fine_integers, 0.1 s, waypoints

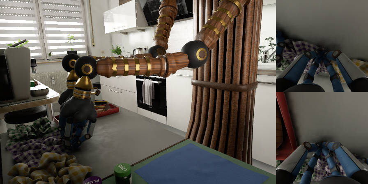R 768 -169 779, 5 0 -100, 68 73 4, 4, tips 0 -12 179, 12 0 179, 0 12 179, -13 0 180. L 834 -25 779, 25 -13 -96, -67 69 -27, 3, tips 0 10 178, 11 -2 178, -1 -14 180, -13 -1 180. Base. Camera 1007 630 1100, -58 -79 -22, -80 60 -5
76794,-16864,77890,11364,28738,312,447,0,-1169,17893,1230,-12,17892,11,1238,17923,-1317,26,17951,83375,-2547,77946,-11267,27174,-3274,350,0,955,17760,1128,-188,17838,-76,-1354,17951,-1344,-88,17959,0,0,0

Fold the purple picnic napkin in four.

76403,-16801,77608,11275,28776,330,233,0,-1214,17861,1163,-134,17874,77,1009,17813,-1262,1,17895,82550,-2073,77119,-11368,27179,-3469,771,0,1552,18052,1094,274,17840,8,-1191,17934,-1205,5,17901,16,14,-3
